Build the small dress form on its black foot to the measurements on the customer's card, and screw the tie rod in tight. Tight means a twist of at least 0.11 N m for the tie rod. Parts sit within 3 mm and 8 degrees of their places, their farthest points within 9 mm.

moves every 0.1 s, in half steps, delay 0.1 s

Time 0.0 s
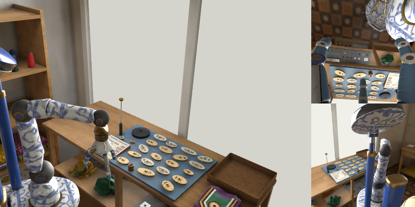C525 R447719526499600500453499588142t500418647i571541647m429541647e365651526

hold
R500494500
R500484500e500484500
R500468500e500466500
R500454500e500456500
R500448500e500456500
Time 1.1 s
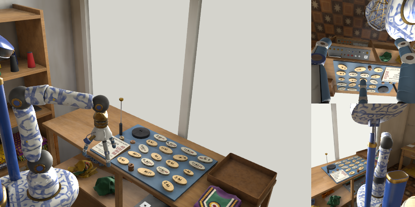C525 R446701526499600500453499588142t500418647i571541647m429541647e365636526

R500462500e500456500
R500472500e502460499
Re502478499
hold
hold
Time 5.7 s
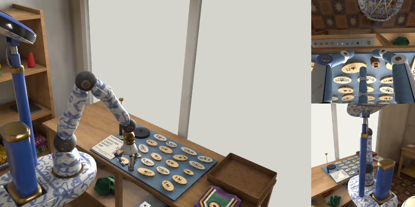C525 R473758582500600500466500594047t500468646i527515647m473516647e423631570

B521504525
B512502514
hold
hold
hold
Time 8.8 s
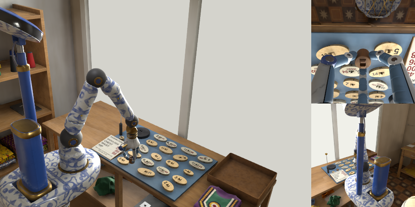C525 R474763606500600500467500594030t500476646i520511646m481511646e431633587

R512490626503558501500m505498499
R512494626502564499500t500505498m505498498
R512496626502570499500i494495498
R512496626503572501500
R513496628503574501500
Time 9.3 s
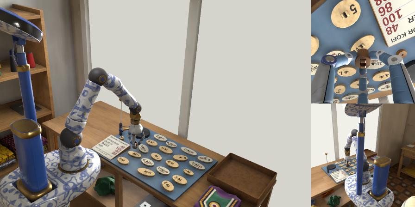C525 R477759638500600500521500598029t500477646i520511646m481511646e431639604

R511494629502574499500
R512494626502572499500
R512494626502566499500
R514496625504562499500
R512498620504552499500
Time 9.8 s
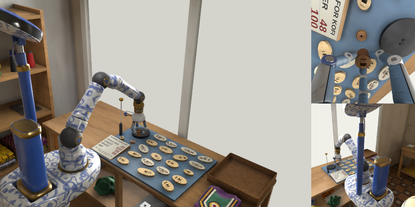C525 R481758672500600499576501565029t500477646i520511646m481511646e431652624

R511502612502542499500
R512508586502530499500
R508514555502516499500
R506512526
R503506507502502499500t500503499i495496497m502498499
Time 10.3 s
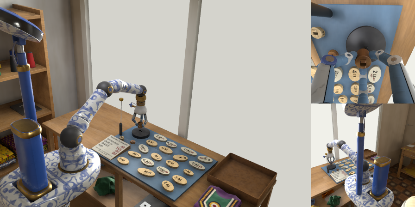C525 R483759698500600499593500536029t500477646i520511646m481511646e433671638

Ri496497498m501498500
R502500499502500499500
Rm502499499
hold
R501502497
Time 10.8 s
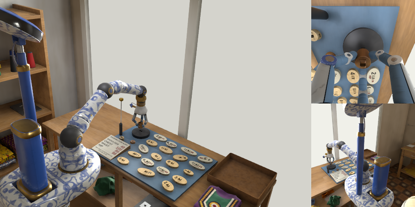C525 R483760699500600500594500535030t500477646i520511646m480510646e434672639

R504506499
R506516498
R507526497
R506528498
R502522499
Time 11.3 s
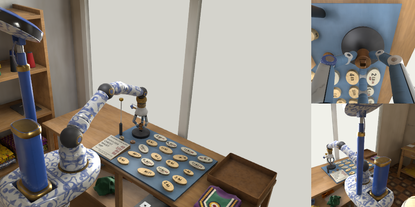C525 R484764699500600500594500535030t500477646i520511646m480511646e435674639

R500514500
R500512500
hold
R500504500
Ri496496498
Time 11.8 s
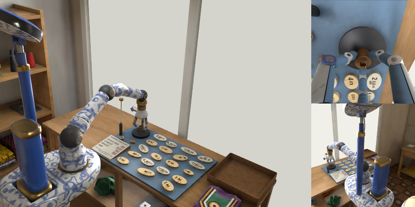C525 R484768699500600500594500535030t500476646i520511646m481511646e435676640

hold
R502502499
Rt500502499i498498499m501500500
R502500499t500501500i500501500m500500501
Rt500499500i501501500m499501500
R500498500t500498500i501501500m498501500
Rt500498500i502501500m497501500
Rt500497500i502501500m497502500
R500498500t500492500i508505500m492505500
R500496500t500486500i512507500m487508500
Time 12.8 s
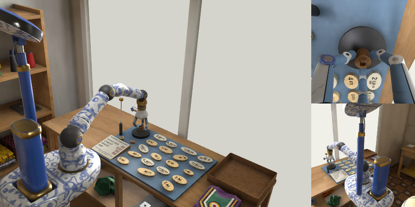C525 R484768699500600500594500535036t500473646i522512646m478512646e435676640

R500488500t500483500i516509500m484510500
R499474498i512507500
R503460486500498500500m493504500
R509448467500494500500e491458482
R518456437500490500500
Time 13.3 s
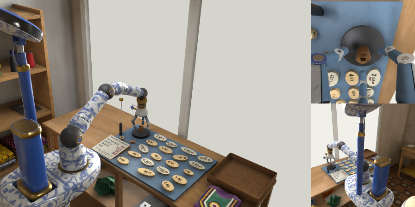C525 R485763698500600500593499536074t500455646i539522646m462522646e435673638

R528476407500484500500
R536496387498478501500
R537504379498474501500
R536506377498472501500
R536506372497468499500
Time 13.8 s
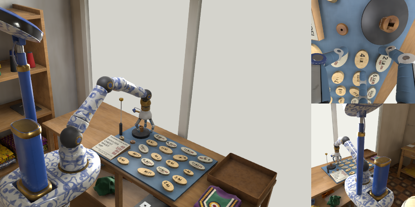C525 R492757674500600501586499550075t500454646i540522646m461522646e436657626

R538508376497466499500
R538508376498466501500
R538508376498464501500
R538508376498464501500
R536508377497464499500
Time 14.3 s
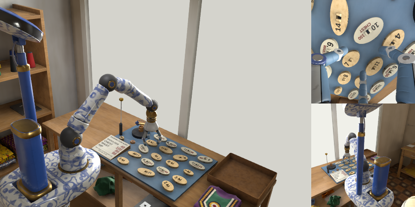C525 R502759640500600501567499574075t500454646i540522646m461522646e443649610

R537508374497464499500
R536506377498464501500
R537508374498464501500
R538508376500466500500
R536508377500468500500
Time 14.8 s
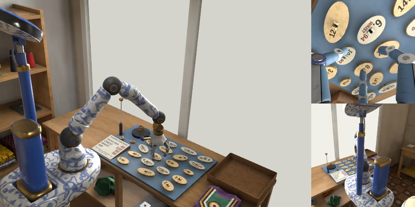C525 R512761607500600501539500592075t500454646i540522646m461522646e450646593

R536508377497470499500
R538508376497472499500
R535512381497476499500
R532520389500480500500
R523526416500486500500
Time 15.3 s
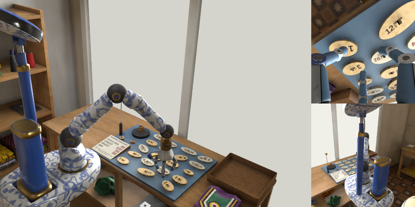C525 R522764575500600500513500599075t500454646i540522646m461522646e458650576

R514528454499492498500
R506522483
hold
R500502500
hold
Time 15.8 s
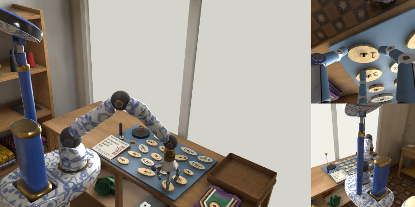C525 R525770563500600501505499600075t500454646i540522646m461522646e463654569

hold
R499506503498500501500
R499514503
R501524502498502501500
R501530502
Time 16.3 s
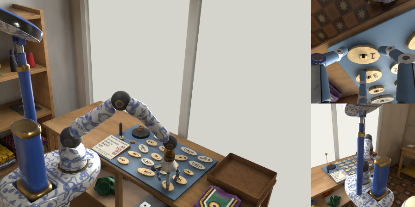C525 R525771563500600500506500600075t500454646i540522646m461522646e463655570

R499526503
R500518500
hold
hold
hold
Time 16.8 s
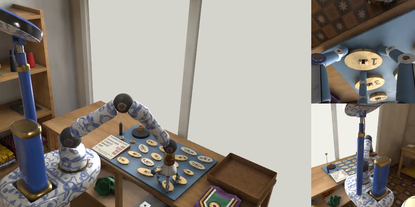C525 R525777563500600499507501600075t500454646i540523646m461522646e466658570

Rt500503500i498499500m502499500
Rt500508500i493496500m507496500
Rt500512500i490494500m510494500
Rt500511500i490494500m510495500
Rt500501500i497499500m503499500
Rt500503499i492496498m507496498
R500500500m507495498
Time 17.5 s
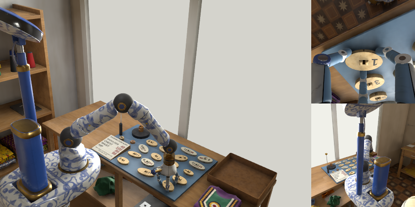C525 R525777563500600499507501600062t500463647i534519647m466520647e466658570

R499486503t500504499i493497498
R498470505
R492450524500498500500e476470520
R485438549500496500500
R474448581500494500500
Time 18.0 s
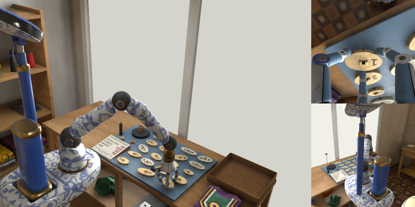C525 R525771565500600499506501600061t500462647i534519646m466519647e463655572

R468464605500494500500
R465478619501492502500
R464486623501490502500
R463490620503488501500
R463490620502488499500
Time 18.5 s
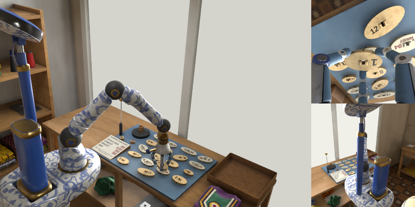C525 R516762592500600499499501600061t500462647i534519646m466519647e454647584

R462490622500488500500
R463488621500488500500
R463488621503486501500
R462488622503486501500
R463490620500486500500
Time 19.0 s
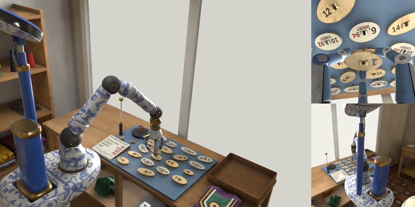C525 R506759624500600500488500599061t500462647i534519646m466519647e448646597

R463490620500488500500
R463490621502488499500
R463488621503488501500
R463488620503488501500
R463488620502488499500
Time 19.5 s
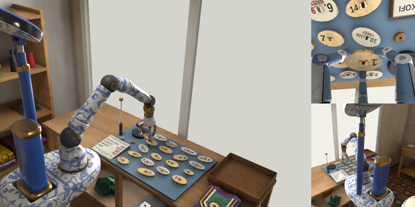C525 R496756657500600500476500597061t500462647i534519646m466519647e444650610

R463488620502490499500
R462490618500492500500
R465494610500492500500
R470500600502494499500
R479506568502496499500
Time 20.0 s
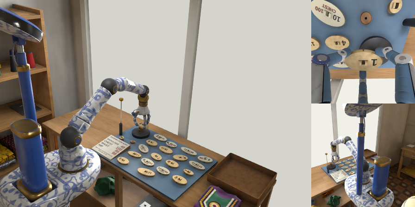C525 R486754688500600499467501595061t500462646i534519646m466519647e442662626

R489512539
R497508514
R500502504
hold
hold
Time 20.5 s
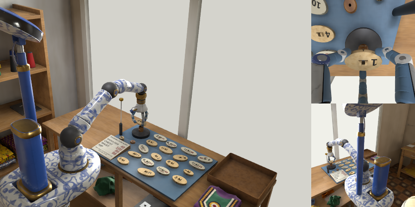C525 R483756698500600500466500594061t500462646i534519646m466519647e441669632

R499510498
R497520499
R498524501
R500524500
R502520499
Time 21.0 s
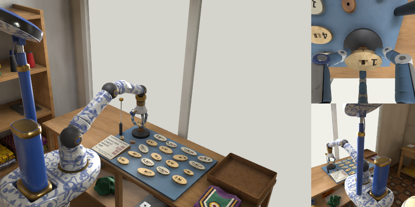C525 R482760698500600500466500594061t500462646i534519646m466519647e441670632

R500514500
R500506500
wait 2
Rt500502499i497499499m504498499
Rt500499500i499500500m500500501
R500500500i501500500m499500500
Rt500498500i501501500m499501500
Rt500498500i502501500m498501499
Rt500497500i503502500
R500498500t500493500i507504500m494504500
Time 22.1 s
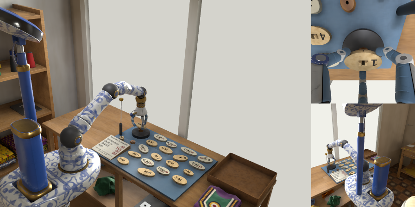C525 R483762698500600500466500594065t500460646i535519646m464520647e442671633

R500492500t500493500i506504500
R500482500
R501472497500498500500
R511458489500496500500
R526452479500494500500m500501500
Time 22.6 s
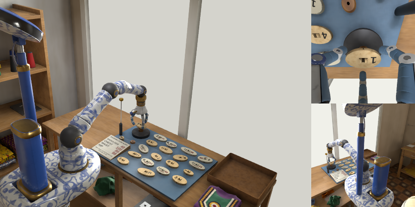C525 R483759698500600500465500594079t500452646i541523646m458523647e441669632

R549464462500490500500
R568488448500484500500
R579516439500478500500
R582538436500476500500e543520477
R582552436500474500500
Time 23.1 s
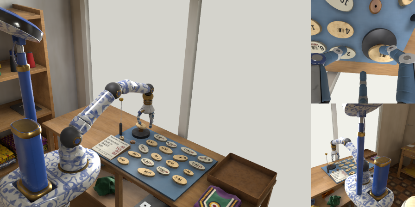C525 R497753687500600501454500589080t500452646i542524646m459524647e448667626

R577556440500474500500
R570556447499480498500
R558550456499486498500
R539536468499490498500
R524522480
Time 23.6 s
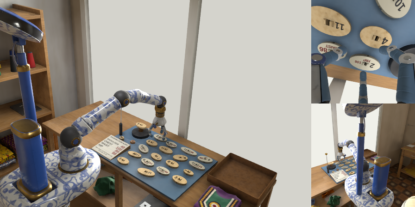C525 R516767673500600501437499578080t500452646i542524646m459524647e459677620

R512510491500498500500
R504502499
hold
hold
hold
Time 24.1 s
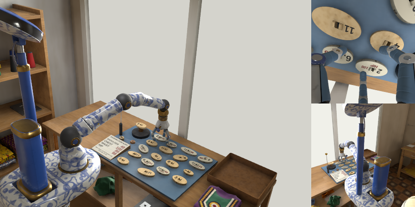C525 R519770670500600501435499576080t500452646i542524646m459524647e462679619

R500500500
B500498500
B501491500
B502481500
B503471500
B504463500
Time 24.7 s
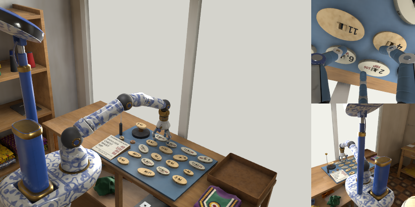C525 R522770668500600500435500576080t500452646i542524646m459524647e465679617

B506455500
B507448500
B507443500
B507440500
B507438499
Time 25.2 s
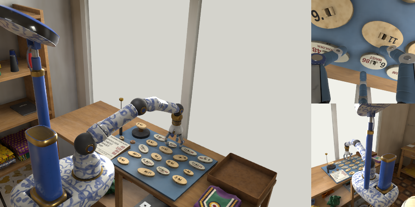C525 R543770654500600500435499576080t500452646i542524646m459524647e486679603

B507438499
B507439500
B507443500
B506448500
B505455500
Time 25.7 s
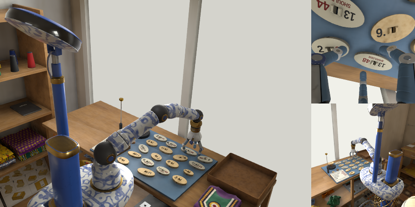C525 R571770636500600501435499576080t500452646i542524646m459524647e513679585

B504463500
B504471500
B503480500
B501490500
hold
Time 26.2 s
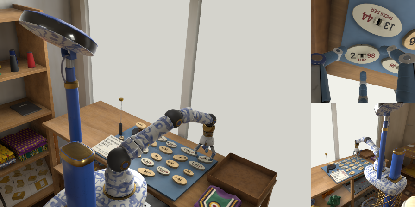C525 R586770626500600501435499576080t500452646i542524646m459524647e528679575

hold
hold
hold
hold
hold
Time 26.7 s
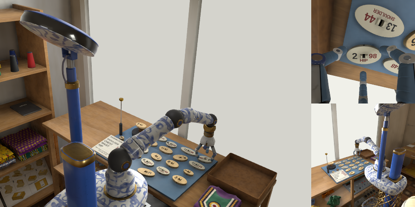C525 R587770625500600501435499576080t500452646i542524646m459524647e529679575

R498506501
R499512503
R499522503
R499530503
R498526501
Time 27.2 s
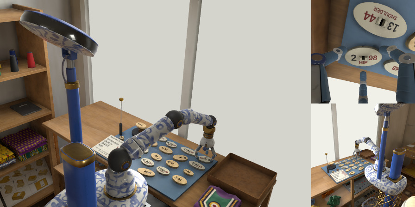C525 R586774626500600501435499576080t500452646i542524646m459524647e529681575

R500518500
R500508500
hold
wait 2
Rt500506500i495498500m505497500
Rt500511500i490495500m510494500
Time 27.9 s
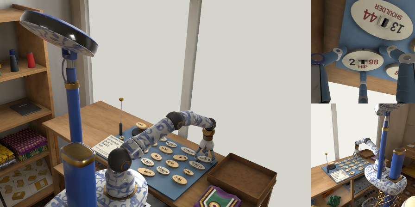C525 R586777626500600501435499576080t500452646i542524646m459524647e530683576

Rt500512500i490494500m510494500
Rt500501500i498499500m502499500
Rt500503499i495497499m506497498
Rt500504499i493496499m508495498
R500492500t500507499i491496499m509495498
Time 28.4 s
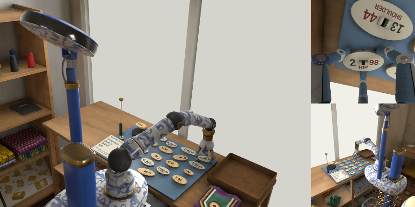C525 R586777626500600501435499576067t500459647i536521646m464521647e530683576

R498476501
R487454510499504498500
R467434526499508498500
R443430546498514501500
R420442565501522502500
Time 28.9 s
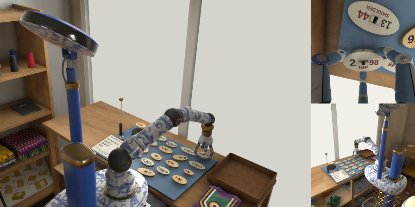C525 R583768629501600500437500578065t500460647i535520647m465521646e526677576

R407458577500528500500
R403466581500530500500
R404470580501526502500
R411472575501522502500
R427478561500516500500
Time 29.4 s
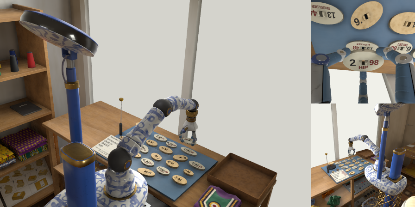C525 R559757648501600500457500590065t500460647i535520647m465521646e513670585

R449488541500510500500
R472494522
R490498508
hold
hold
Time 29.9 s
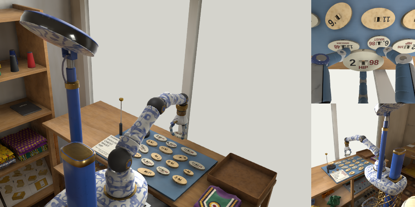C525 R548753658501600500465501594065t500460647i535520647m465521646e506670590

hold
B500504500
Ri491497498m508495499 B499511500
B498519500
B497525500
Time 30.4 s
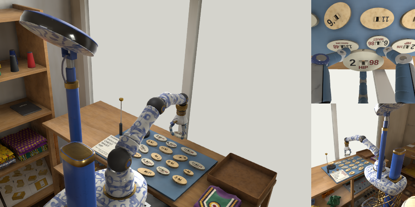C525 R547754659500600500465500594065t500460647i535520647m464521647e505671591

B497532500
B497538500
B496543500
B496546500
B496549500
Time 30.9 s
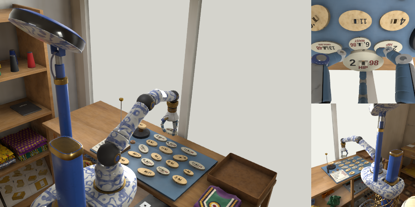C525 R532754669501600500465500594065t500460647i534521647m464520647e490671601

B496550501
B495551501
B495550500
B496547500
B496544500
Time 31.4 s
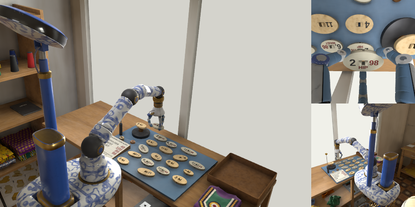C525 R509754684501600500465500594065t500460647i534521647m464520647e468671616

B496539500
B497533500
B498527500
B498520500
Rm510495498 B499513500
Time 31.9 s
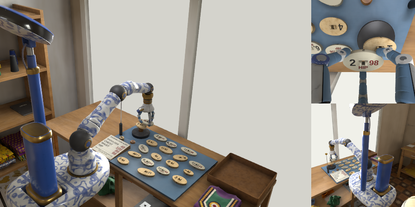C525 R493754696501600500465500594065t500460647i534521647m464520647e452671628

R501498497
hold
hold
hold
hold
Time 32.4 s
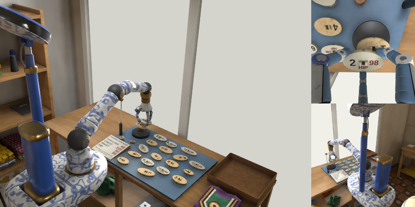C525 R491753697501600500465500594065t500460647i534521647m464521647e450670630

hold
hold
R489500500
R478502500
R465502499500498500500
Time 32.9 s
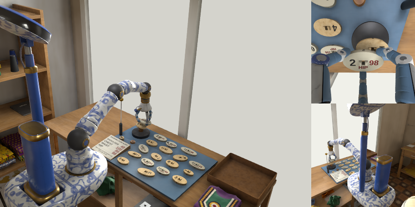C525 R489754698501600500465500594065t500460647i534521647m464521647e449670630

R459506499i493496498m510496498
R470514499500498500500
R485520499
R498520501
R500514500
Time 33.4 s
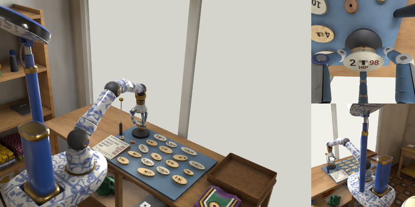C525 R482757697501600500464501593065t500461647i535520646m464521647e446666629

R500508500
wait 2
Rt500504499i494498499m507497499
R500498500t500501500i498499500m502499500
Rt500499500i501500500m499500500
Rt500499500i501501500m499501500
Rt500498500i502501500m499501500
R500498500t500497500i502501500m498501500
R500496500t500494500i505503500m495503500
